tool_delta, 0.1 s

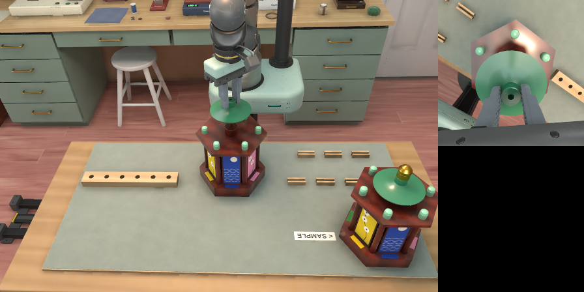R 5 545 759, 0 100 0, -79 0 -61, 25. Camera 820, -3 67 74, 100 4 0

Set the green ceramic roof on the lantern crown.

R501500509500500500475
